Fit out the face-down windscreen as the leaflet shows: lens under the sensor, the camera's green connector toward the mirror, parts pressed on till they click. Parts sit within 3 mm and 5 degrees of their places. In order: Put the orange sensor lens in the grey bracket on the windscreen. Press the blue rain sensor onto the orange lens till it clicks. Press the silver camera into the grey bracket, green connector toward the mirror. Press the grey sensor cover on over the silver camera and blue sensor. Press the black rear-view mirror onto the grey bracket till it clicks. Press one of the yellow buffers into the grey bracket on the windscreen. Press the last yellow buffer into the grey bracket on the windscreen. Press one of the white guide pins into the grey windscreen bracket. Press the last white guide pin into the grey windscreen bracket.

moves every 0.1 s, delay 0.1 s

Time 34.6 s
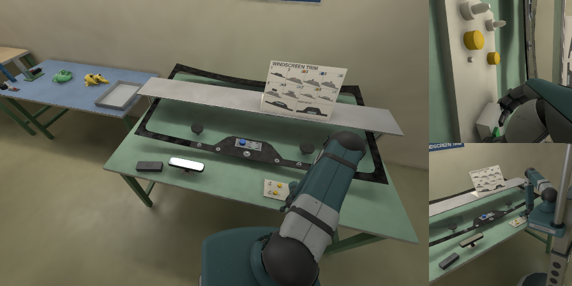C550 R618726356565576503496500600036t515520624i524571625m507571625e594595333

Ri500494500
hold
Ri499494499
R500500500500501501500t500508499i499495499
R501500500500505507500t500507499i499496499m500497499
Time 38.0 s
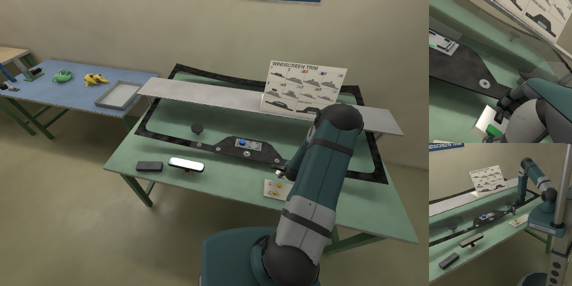C550 R591709384490599507556500583034t515520624i523569626m506570626e574571336

R463488556500487499500
R464489557500487499500
R465492558500488499500
R467495559500489499500
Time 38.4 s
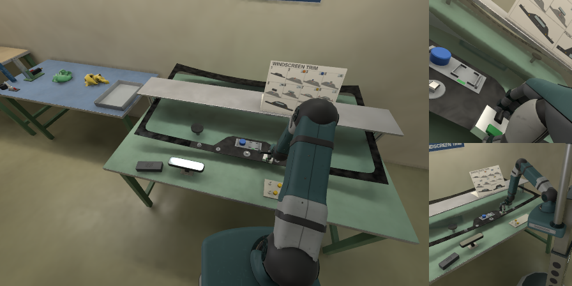C550 R578704405491599505541500591034t515520624i523569626m506570626e565572339

R472499558500491499500
R476503555500492499500
R483506544501495499500
R490506530501497500500
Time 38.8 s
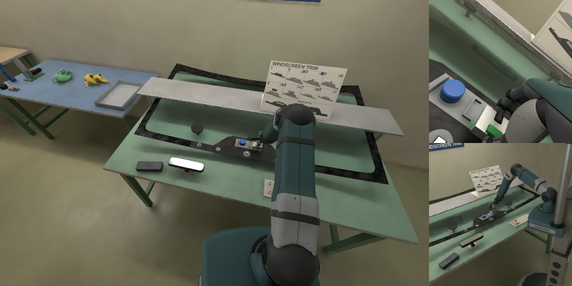C550 R567705428492600502529500596034t515520624i523569626m506570626e557581346

R496503515
R499501505
hold
hold
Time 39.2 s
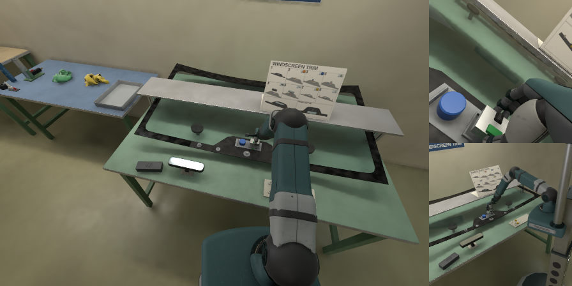C550 R565706434492600503527500596034t515520624i523569626m506570626e556587348

R499504500502500500500
R499507501503500500500
R499508501
R500507500
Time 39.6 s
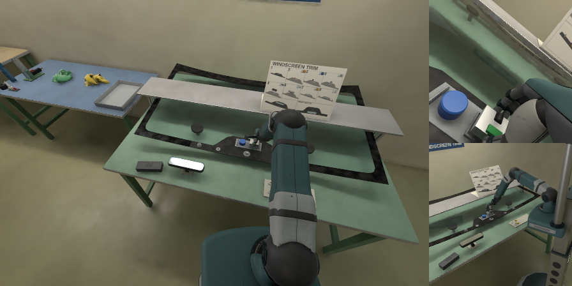C550 R565709434492600505528497596034t515520624i523569626m506570626e556589349

R500506500
R501505500
R500505500
R500505499
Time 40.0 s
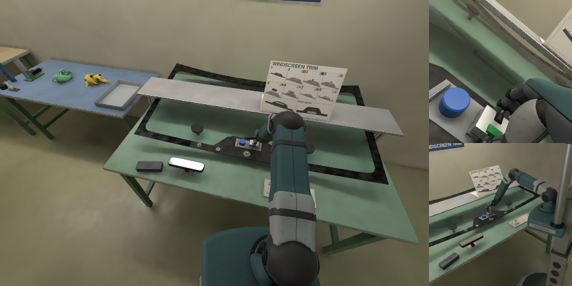C550 R565711435492600505528497596034t515520624i523569626m506570626e556590349

R500505499
R501505500
R500505500
R500505500
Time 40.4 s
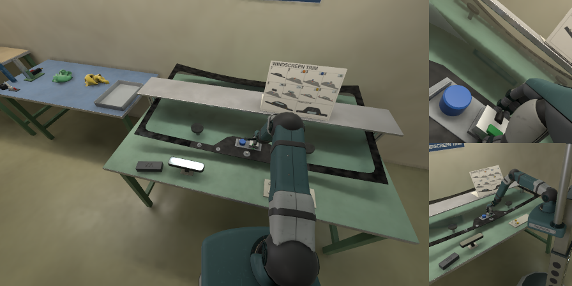C550 R565712435492600506528497596034t515520624i523569626m506570625e556592350

hold
R500503499
R500500499
R500496499500500500500
hold
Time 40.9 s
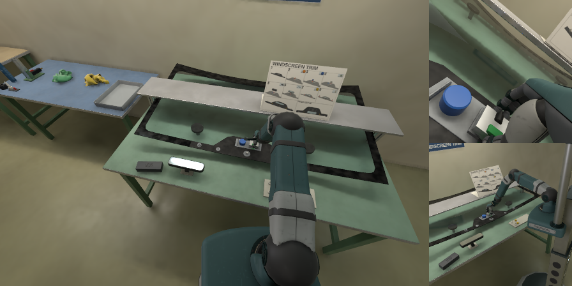C550 R565712434492600505528497596034t515521624i523570626m506570626e556591349

hold
R500497500t501520495i499490497m500490496
Rt500507499i500496499m500496499
R499489500t500499500i500501500m500501500
R495481499500499500500t500497500i500503500m500503500
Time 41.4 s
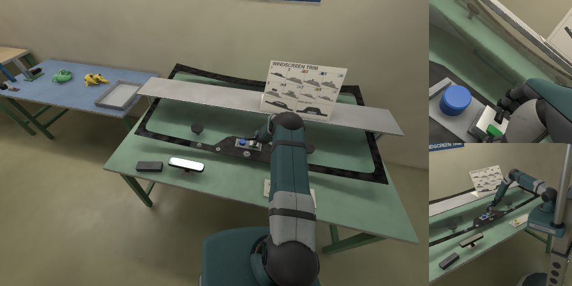C550 R565712434492600506528497596036t514520625i523570626m506571626e556591349

R478477495501498501500t500496500i500505500m500505500
R459479490501496502500t501485500i500516500m500516500
R445483488502496504500t501481499i500522499m500521499
R439487487502496505500t501485499i500517499
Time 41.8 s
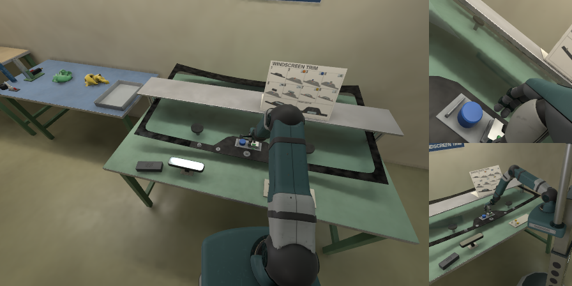C550 R553702432490599507524495597057t515510625i524582626m506582626e551582347

R436490487502496506500
R435491487502496506500t500498500
R434493487502495507500
R433495486502495507500m501500500
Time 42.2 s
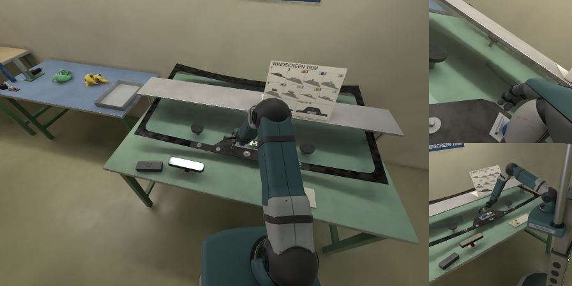C550 R523698426480597510518494598080t515499624i524594625m506594625e536575344

R433496486501495507500
R434498487501495507500
R434499487501495507500
R434500486501495507500
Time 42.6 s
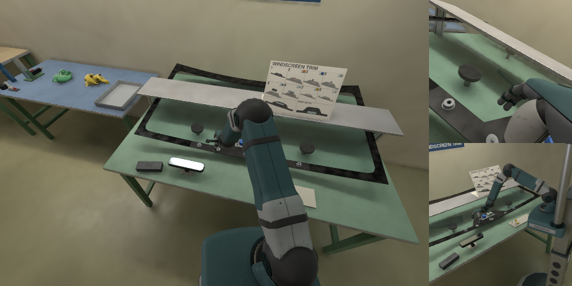C550 R495696420469595510511493599080t515499624i524594625m507594625e523574342

R433501486500495507500
R434502486500495507500
R434503486500495508500
R434505486500495508500
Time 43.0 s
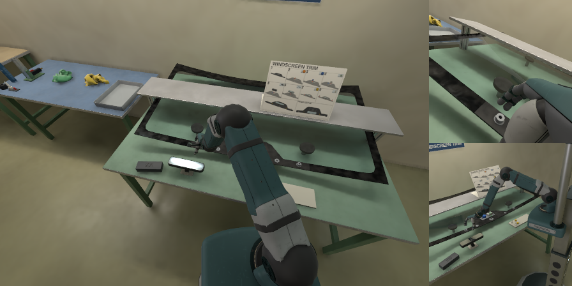C550 R467697414459591507504494600080t515499624i524594625m507594625e510578339

R434507487499496508500
R435509487499496507500
R436510486499496507500
R436512486499496508500
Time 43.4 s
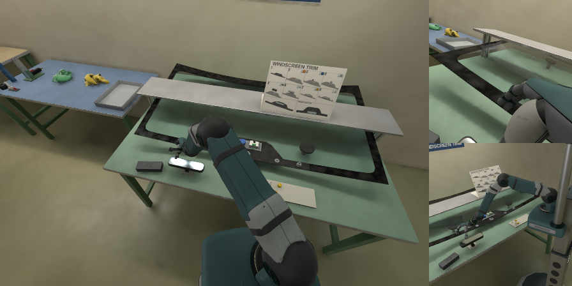C550 R443700409451587503499496600080t515499624i524594625m507594625e501584337

R437516487498497508500
R439520488498497507500
R442524489498498507500
R447527489498498507500
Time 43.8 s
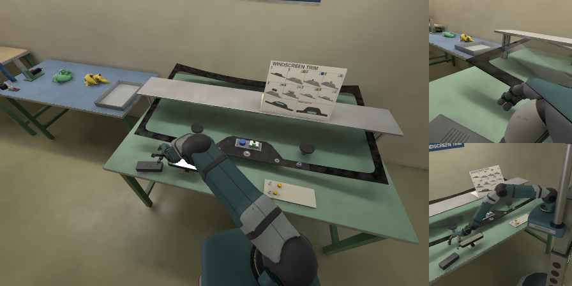C550 R416707404442581498494498600080t515499624i524594625m507594625e489598333

R460525491499498505500
R475520495
R489511499500499501500
hold
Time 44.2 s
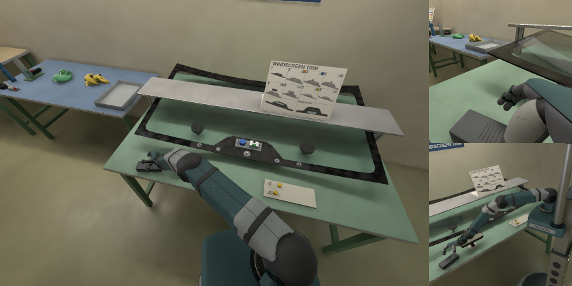C550 R400717400438578495492500600080t515499624i524594625m507594625e483618329

hold
R501500500
R501501500
R501509500
R501516501
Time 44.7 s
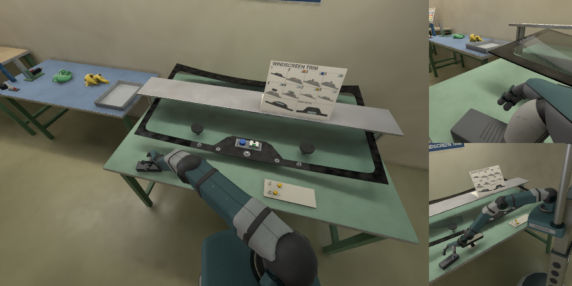C550 R400717400438578495492500600080t515499624i524594625m507594625e483620329

R501519501
R501517500
R501513500
R500509500
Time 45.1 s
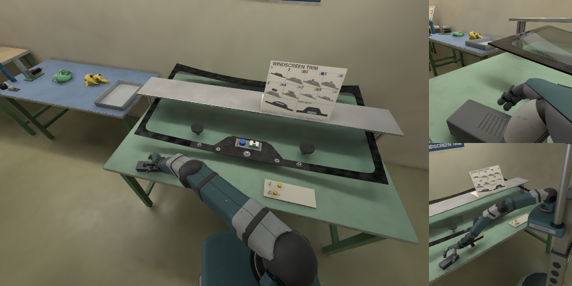C550 R400725400438578495492500600080t515499624i524594625m507594625e484628328

R500505501500500501500
R501502500
hold
hold
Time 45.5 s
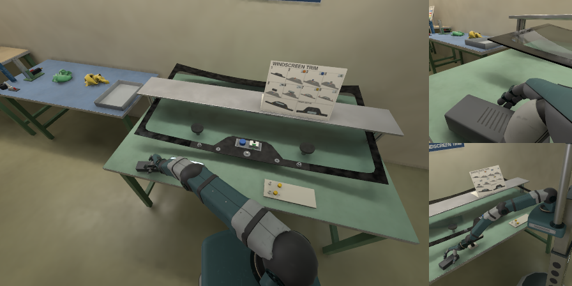C550 R400727401437578495492500600080t515499624i524594625m507594625e484629328

R500500500500500500500t500508500i500493500m500494500
Rt500514500i500487500m500488500
Rt500513500i500487500m500488500
Rt500502500i500498500m500499500
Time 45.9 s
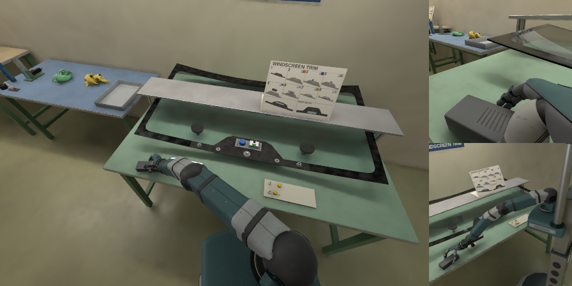C550 R400727401437578495492500600066t515506624i524587625m507588625e484630328

Rt500505500i500498500m500499500
Rt500509500i500496500m500498500
Rt500511499i500494500m499495499
Rt500510499i500493500m500495499
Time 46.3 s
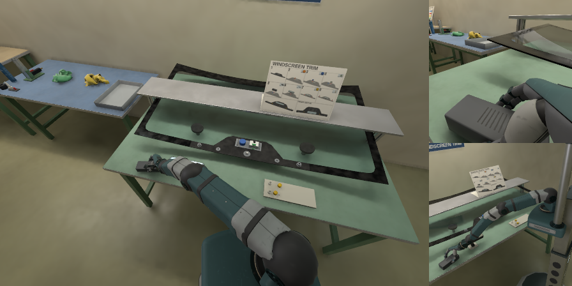C550 R400727401437578495492500600056t515512624i524583625m507583625e484630328

Rt501510499i499492500m500495499
hold
hold
R503499496501496494500t501509500m500496500
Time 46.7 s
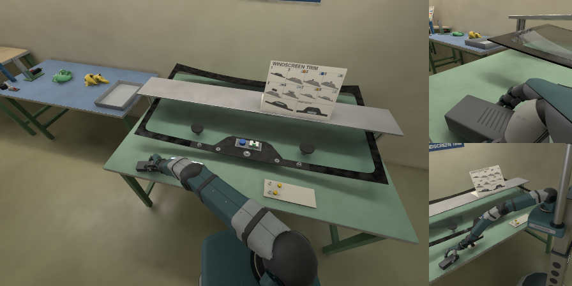C550 R400727401437578495492500600054t515513624i524582626m507582625e484630328

R506499492502490487500t501508500i500494500m500497500
R508499489503486482500
R508499488504484481500t500508499
R506499489505482481500t499507499
